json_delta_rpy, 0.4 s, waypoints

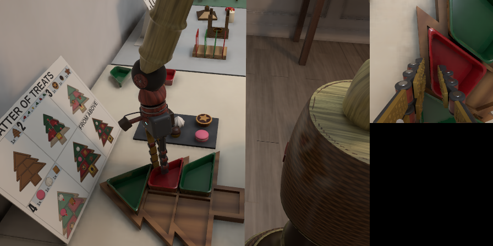R 514 168 822, -13 9 -99, -78 61 16, 20. Camera 226 685 1481, 30 -70 -65, -92 -40 1

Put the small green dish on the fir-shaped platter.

{"arm": {"position": {"x": 0.0, "y": 0.0, "z": 10.0}, "rotation": {"roll": -0.3, "pitch": 0.3, "yaw": 0.2}}}
